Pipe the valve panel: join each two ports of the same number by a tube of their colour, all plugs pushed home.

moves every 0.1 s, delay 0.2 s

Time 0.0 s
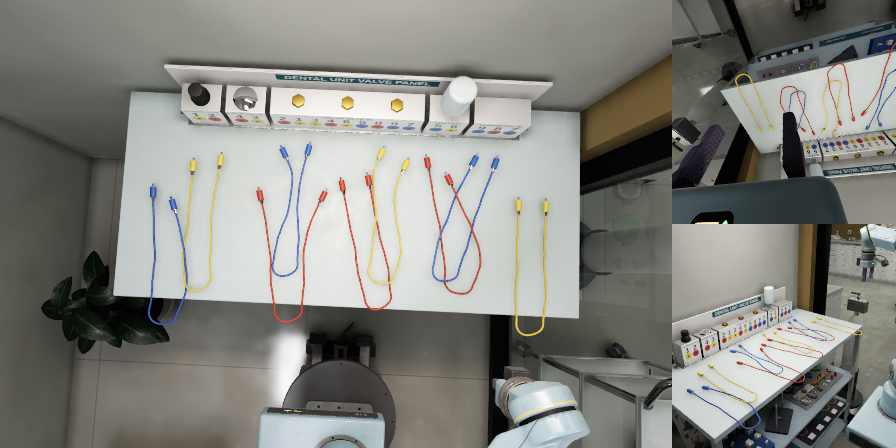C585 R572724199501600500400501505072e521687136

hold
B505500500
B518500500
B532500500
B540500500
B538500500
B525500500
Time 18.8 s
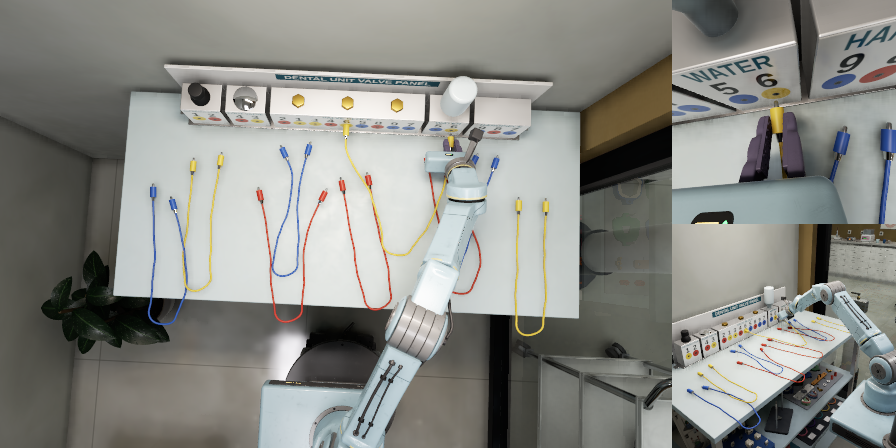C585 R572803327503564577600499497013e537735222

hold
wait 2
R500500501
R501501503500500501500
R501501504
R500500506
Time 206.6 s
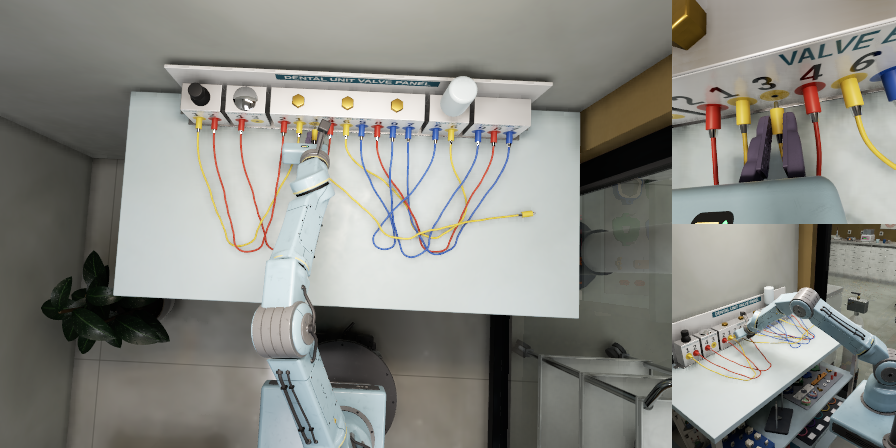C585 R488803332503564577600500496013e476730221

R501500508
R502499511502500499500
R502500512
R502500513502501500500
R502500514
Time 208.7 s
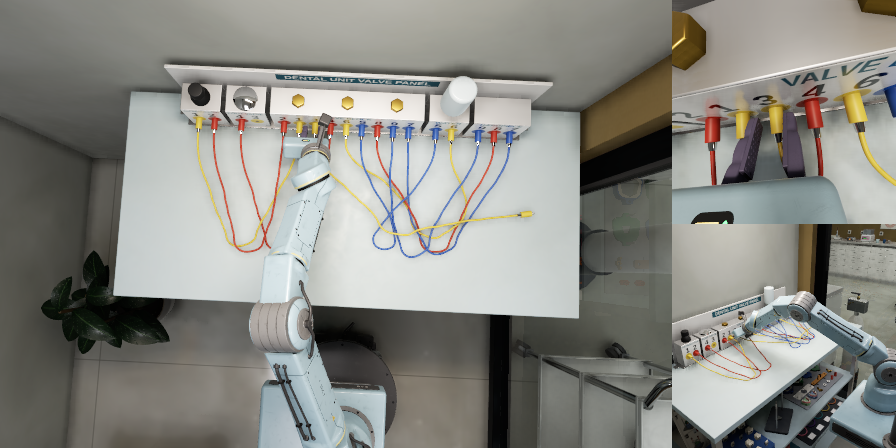C585 R488803335503564577600500497025e475734223

R500493497
R503486493500502500500
R508480488500505500500
R518482484500509501500
R530488481500512502500
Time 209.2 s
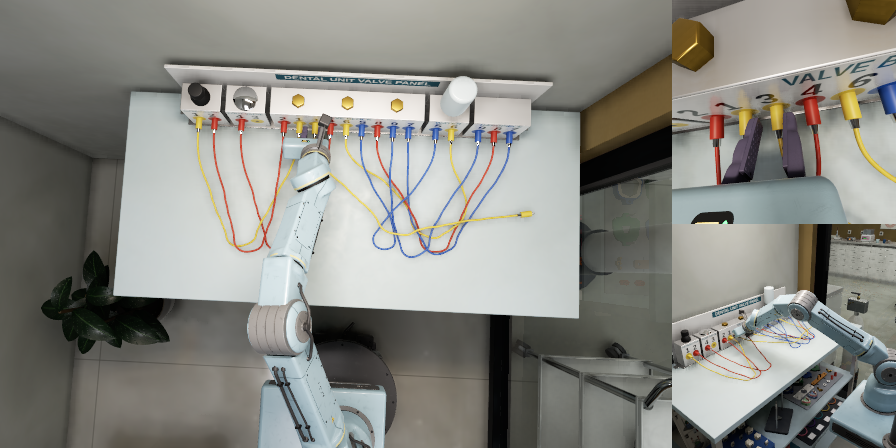C585 R489800334504564577600500496025e473732222

R541494480501515503500
R549499479501516504500
R553502479501516506500
R552502479502516506500
R538501484502512504500e527487496
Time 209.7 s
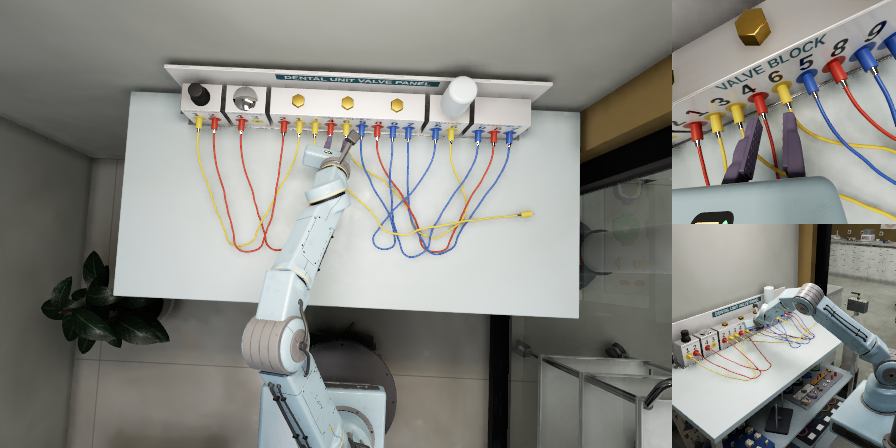C585 R506795324518564575596505473025e474724216

R525502490501508503500e529489497
R517502493501506502500e537488496
R518501492501506502500e534490495
R517499493501505502500e521494496
R520500492501506502500e515496497
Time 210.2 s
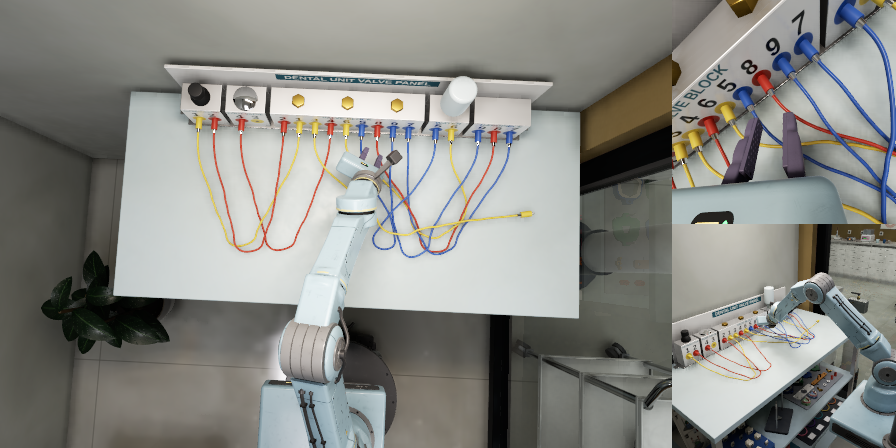C585 R525796316529564572588513454025e492717214

R534501486502511503500e519495497
R548502480502515503500e521495497
R553502479501517502500e516498498
R554502478501517501500e509501501
R552502478500516500500e505503503
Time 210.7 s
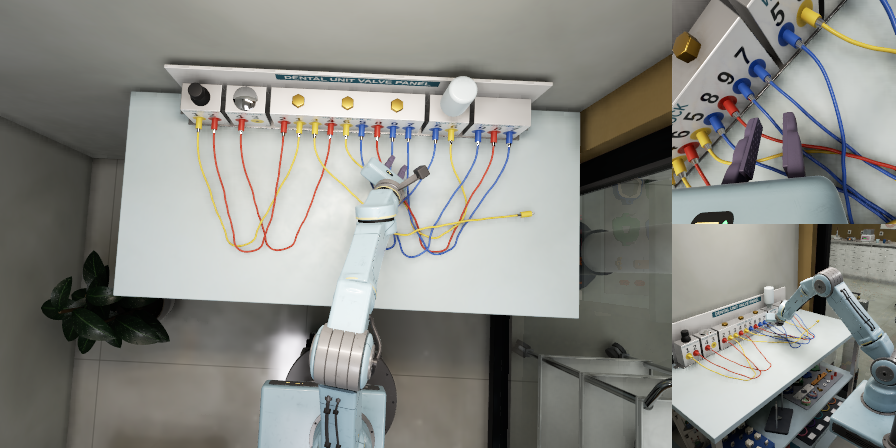C585 R545796308540563567575519437025e505714212

R552502478498517499500e511504503
R554502477496517497500
R555502476495517497500
R553502476494517497500
R553502477494517497500
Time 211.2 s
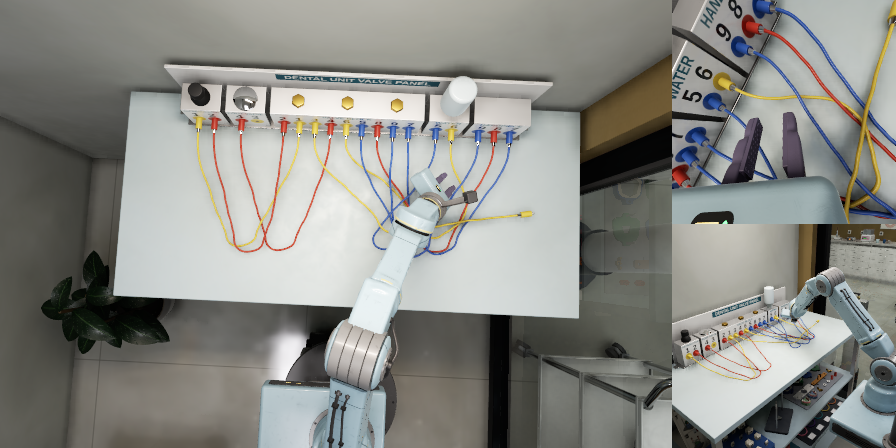C585 R571797297558563551554516418025e510715213

R551503477494516497500
R547505478494515498500
R541509481495514499500
R536512484496512499500
R525511489498508499500
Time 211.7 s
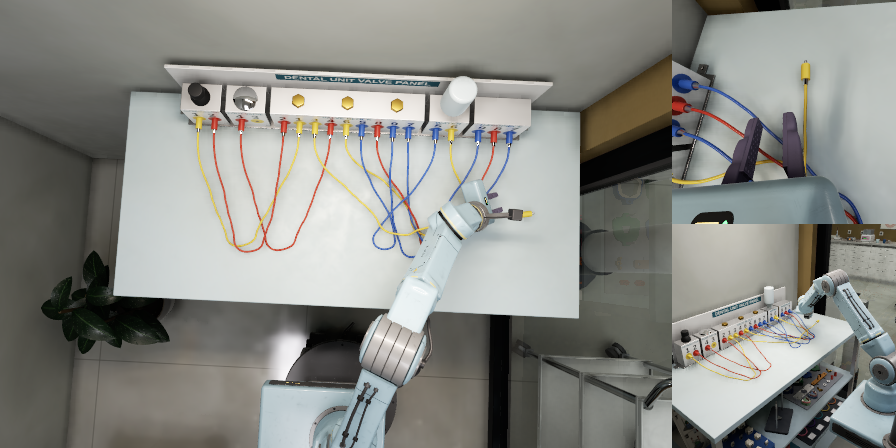C585 R599798284573564523527504404025e525720215

R516509493499506500500
R508506496
R503503499
hold
hold
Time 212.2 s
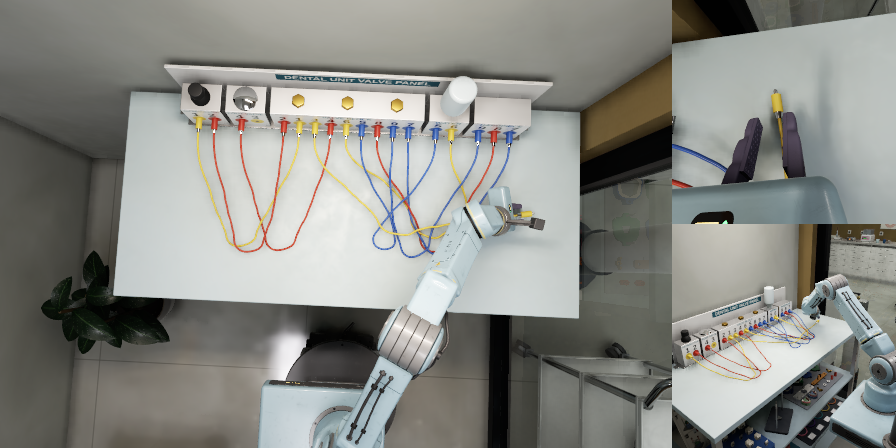C585 R612804279576565509512500401025e533727218

R501501500
R504503501
R508506502500500499500
R512512503
R515516503
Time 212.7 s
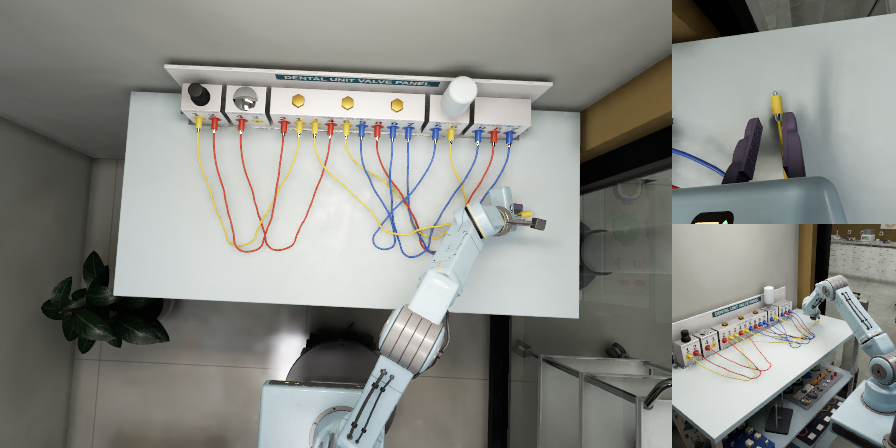C585 R614805279576564510513500401025e534728219

R514517503500499500500
R509514503
R504510502
R501506501
hold
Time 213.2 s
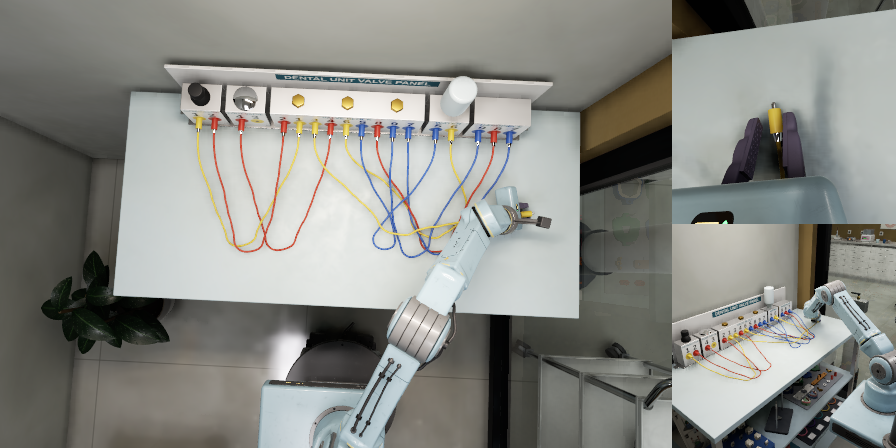C585 R619813281576564510513500401025e538735221

R500501501
R500500501
R500500501500500500475
hold
hold
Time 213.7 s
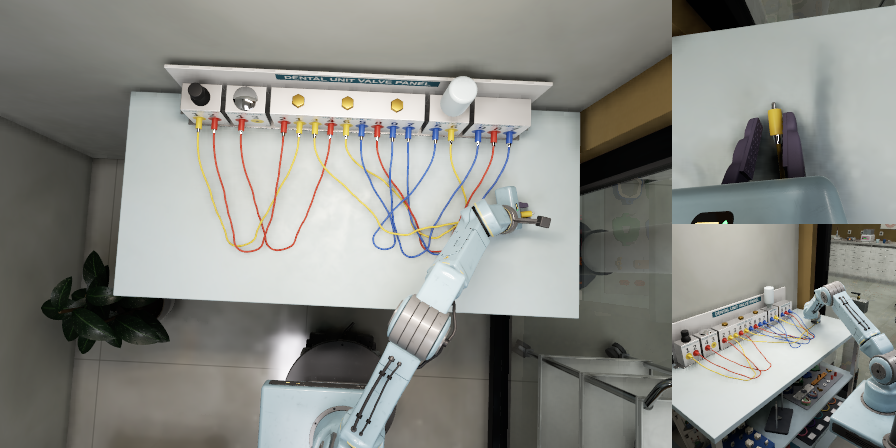C585 R620814281576564510513500401025e538736222

hold
hold
hold
hold
hold
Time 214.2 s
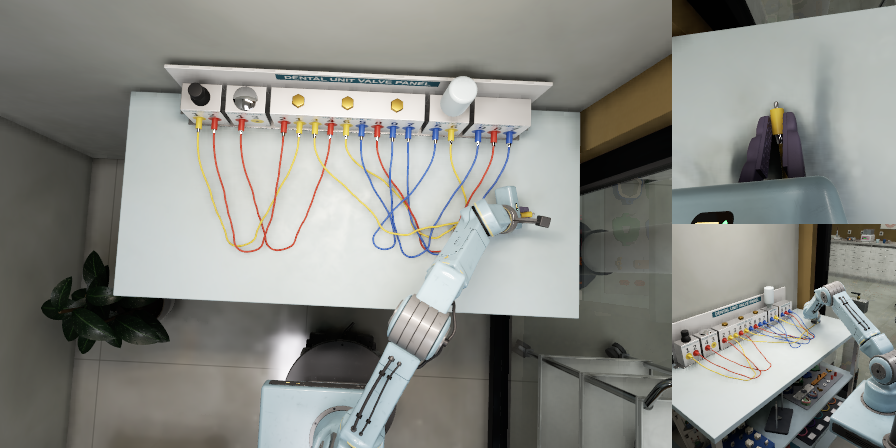C585 R620814281576564510513500401013e538736222

R499497500
R498492500500499500500
R494481501500497500500
R490472503500495500500
R484465505500493500500
R478463507500491500500
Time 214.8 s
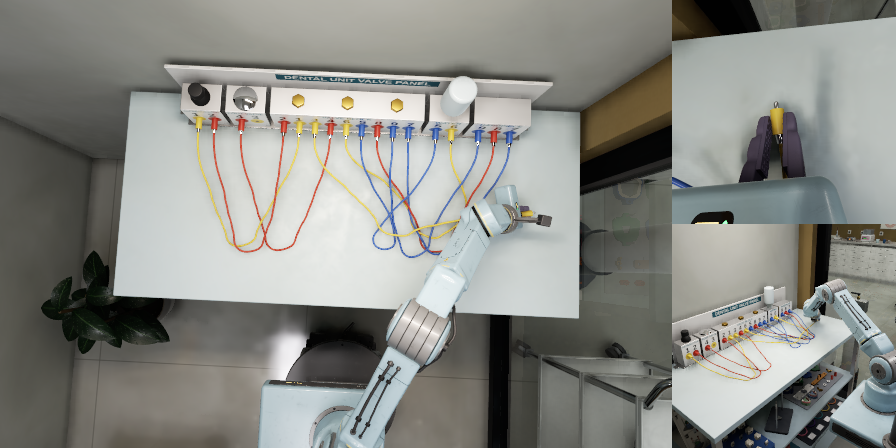C585 R618808281576564513516500401013e537733220

R469467509500490500500
R462473511500490500500
R455477512500490500500
R452480512500489500500
R452481513500489500500
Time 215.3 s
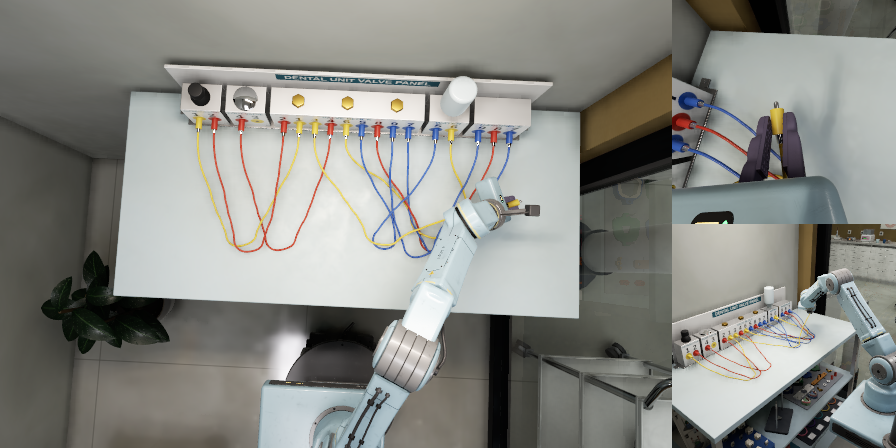C585 R602790286573564526534500406013e530719212

R453482513500489500500
R450484514500489500500
R450487514500489500500
R450492513500489500500
R448496514500489500500
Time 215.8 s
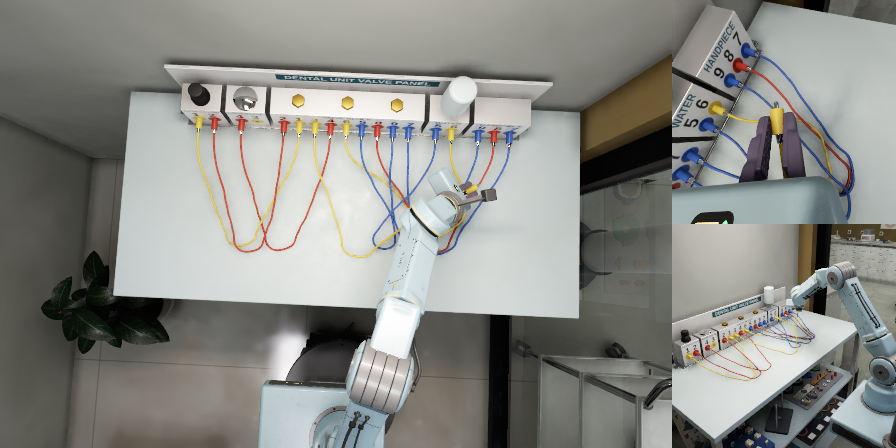C585 R575781293566564541553500415013e518709205

R448499514500489500500
R449500514500489501500
R448500514500489501500
R447500514500489500500
R447501514500489500500
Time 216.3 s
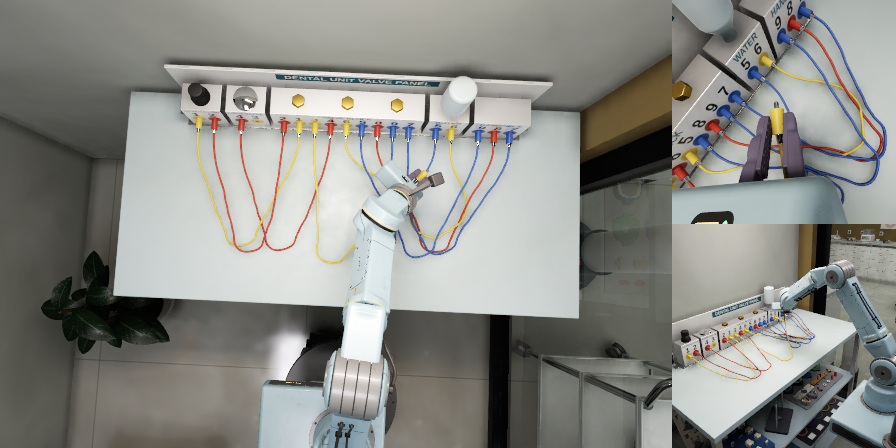C585 R546779301555564554569500428013e508706203

R447500513500489500500
R448500513500489500500e489502503
R447500514500489500500e490504504
R448500514500489500500
R446500514500488500500
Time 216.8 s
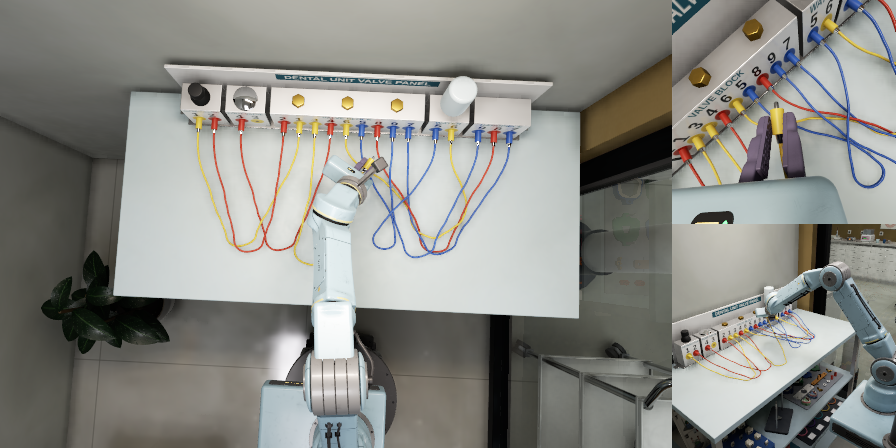C585 R517779308543564564583500444013e500706204

R448500513500489500500
R447503513500489500500
R449508513500489500500
R450512513500489500500
R452517512500489500500
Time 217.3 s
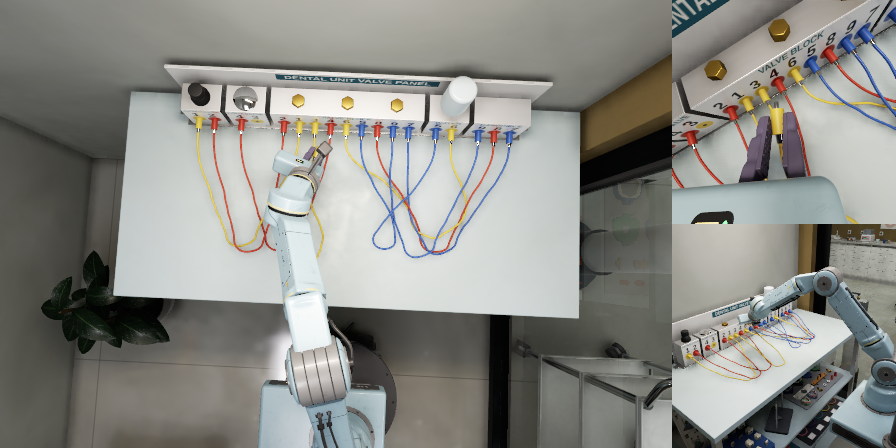C585 R488780315529564571593500463013e492710207

R453521512501489501500
R453523512501488501500
R457523512500489500500
R464526512500490500500
R474526513500491500500
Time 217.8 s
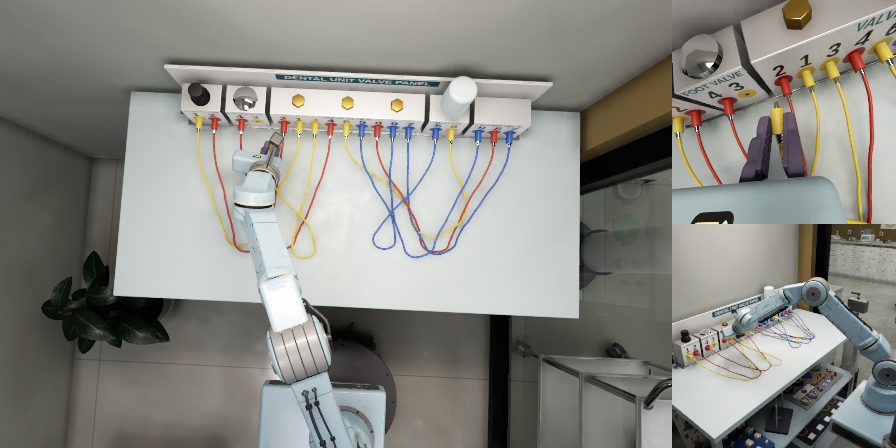C585 R462791322513564576599500483013e484719215

R485523514500493500500
R495518514500496500500
R500511511
R500505508501499500500
R500501505
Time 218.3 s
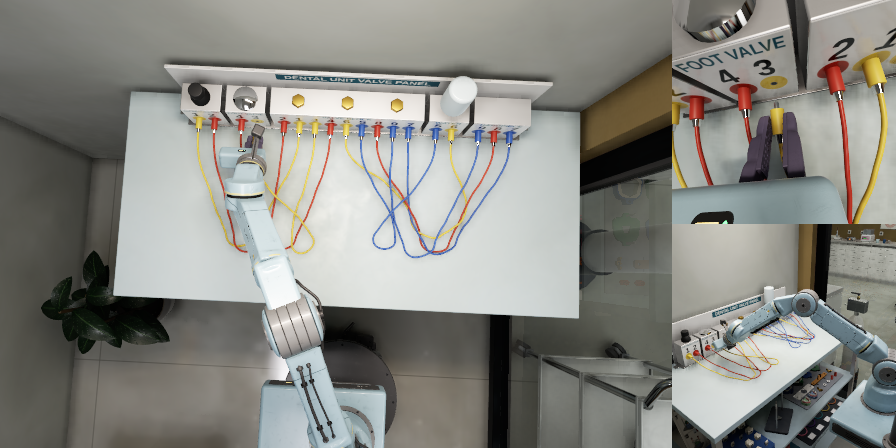C585 R452803329504564577600500495013e480731223

R500500503
hold
hold
hold
R501499502
R501499503
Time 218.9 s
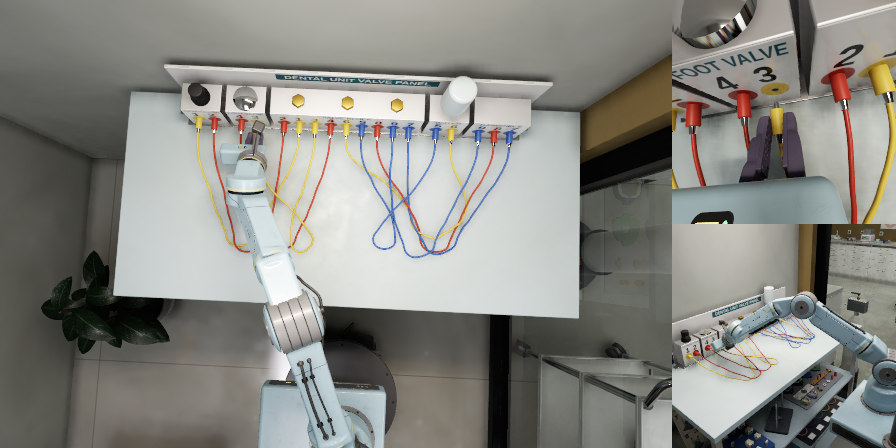C585 R452803331503563577600500496013e480734225

R501499505499499501500
R501499507
R501500508
R500500508
R501500508501500500500
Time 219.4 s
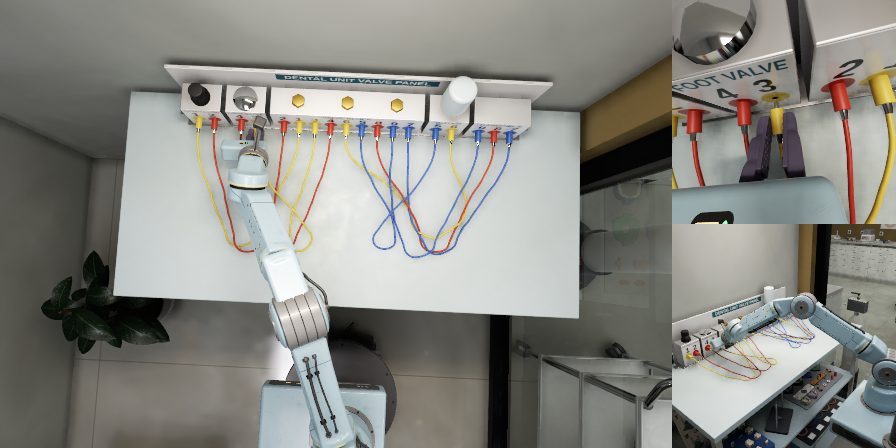C585 R452803334502564577600501497013e482736226

R503499509501501500500
R504500511502501499500
R504500513
R505500515
R505500515503502500500
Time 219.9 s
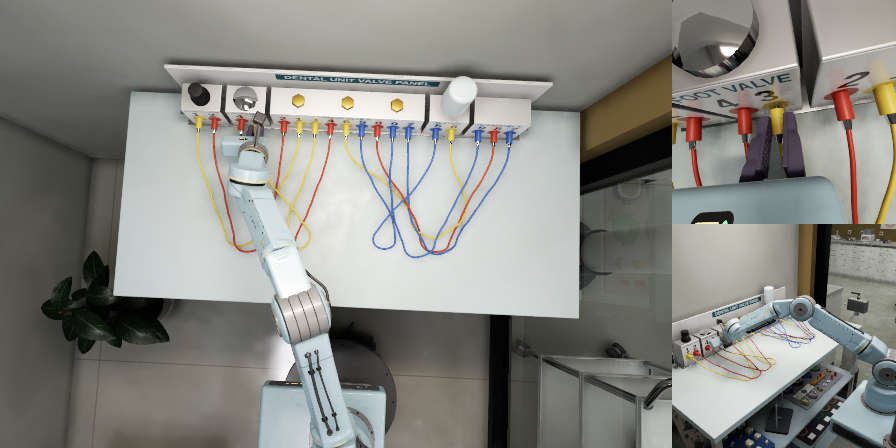C585 R452803336503564577600500497013e483739228

R505500514503502500500
R504500511
R503500508502501500500
R502500505501501500500
R501500502500500500500
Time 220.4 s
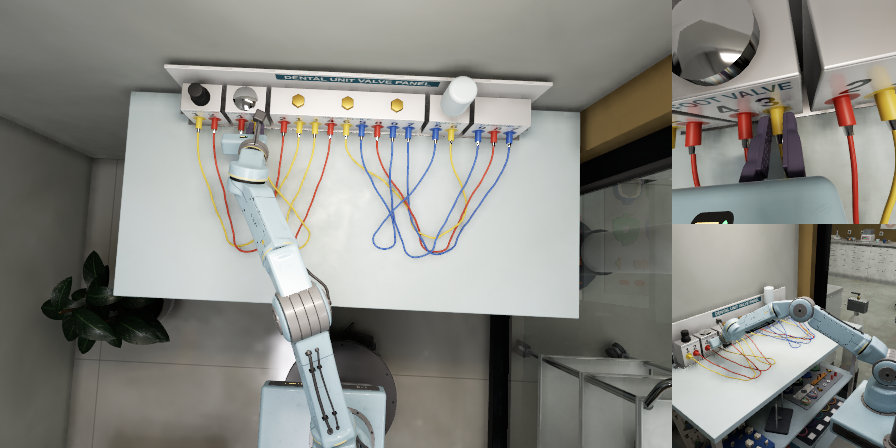C585 R452803337503564577600500497013e483740229

R500499500
R499499499
R500499500500500500500
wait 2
R499500499500500500512
hold
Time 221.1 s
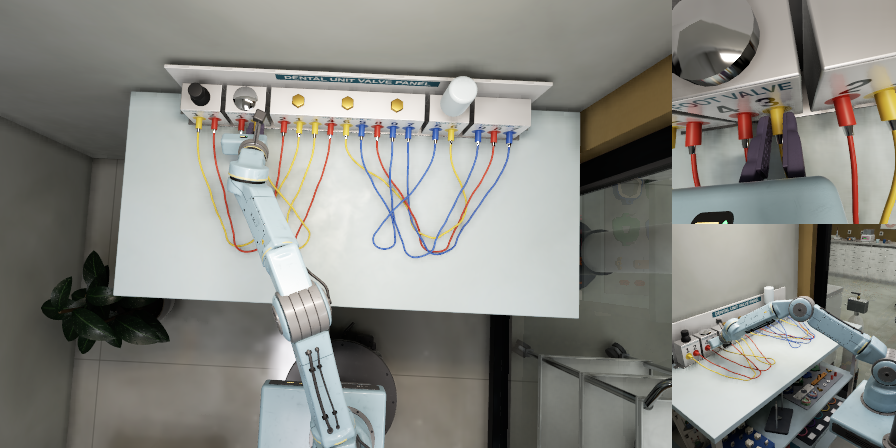C585 R452803337502564577600500497013e483740229

hold
hold
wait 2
R499497499
R499493497
R500486492
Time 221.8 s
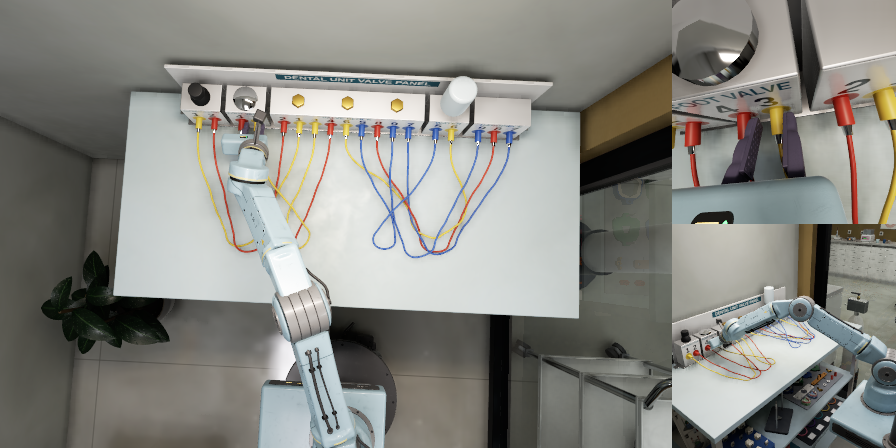C585 R453803337503564577600500497025e483740229

R500480486499500501500
R501476477498500500500
R500474469498500500500
R498474460497500500500
R497475454497501500500
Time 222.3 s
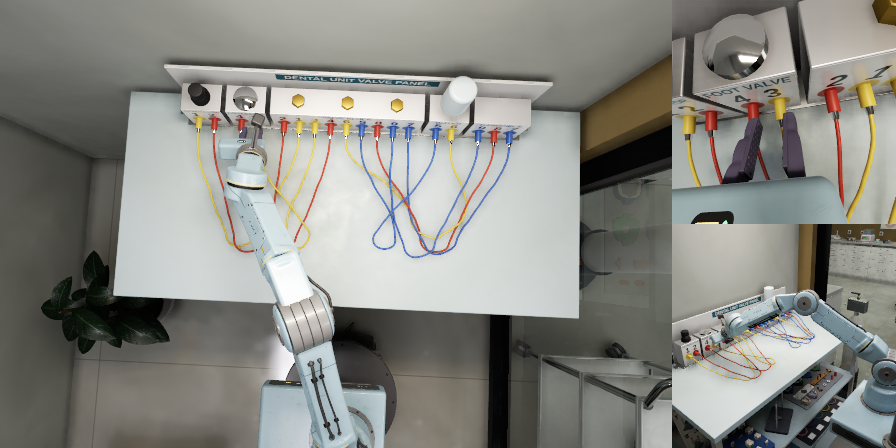C585 R453793329502565576600500497025e485726221

R497477452497501500500
R497477452497500500500
R498479456497500500500
R498482462497501500500
R498488474497501500500
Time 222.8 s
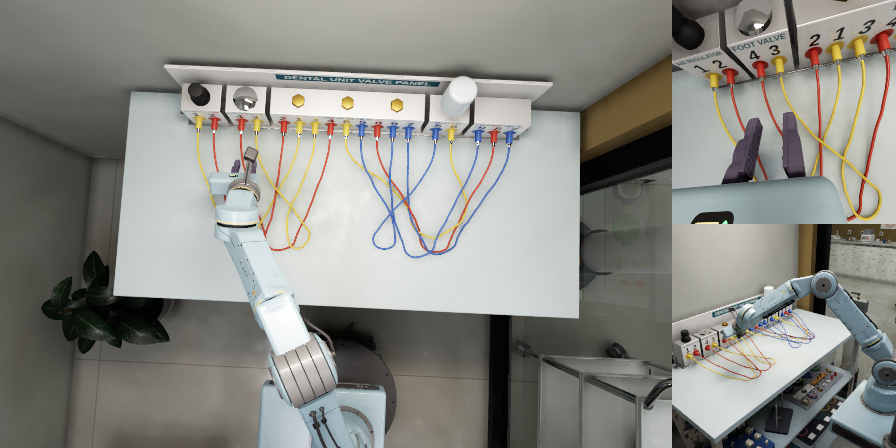C585 R451781307502568573600500497025e486710205

R498493484
R499497492
hold
hold
hold
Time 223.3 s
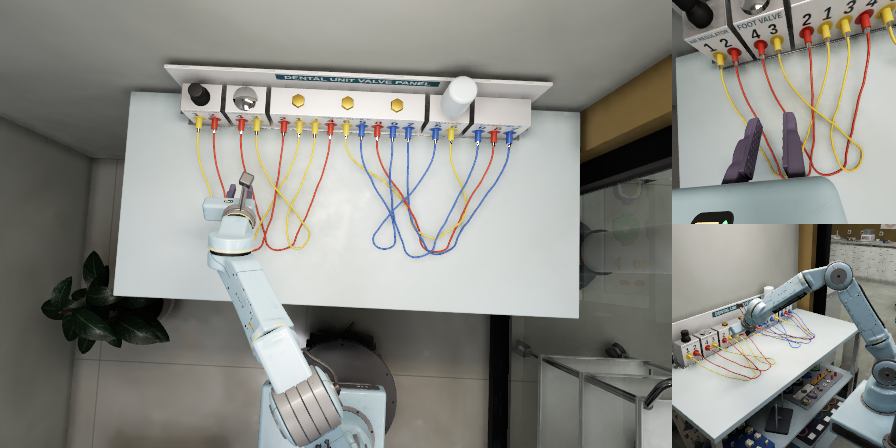C585 R451775294503571571600500496025e488702195

hold
hold
hold
hold
hold
